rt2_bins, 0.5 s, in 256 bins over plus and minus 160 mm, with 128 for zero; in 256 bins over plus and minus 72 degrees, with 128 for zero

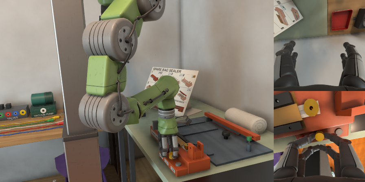R 187 -112 47, 0 0 -100, -17 -99 0, 17, tips 17 -16 146, 18 17 146, -18 4 141, -18 -5 141. L 184 770 329, 5 25 -97, -99 12 -2, 126, tips 18 74 147, 18 -74 147, -18 -74 147, -18 74 147. Base. Camera -116 -852 472, 25 94 -22, 96 -27 -6

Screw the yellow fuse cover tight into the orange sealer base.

0 129 130 128 128 128 117 250 128 128 128 127 127 127 128 128 128 128 128 128 128 128 128 128 128 128 0 128 128 128 128 128 128 128 128 128 128 128 128 128 128 128
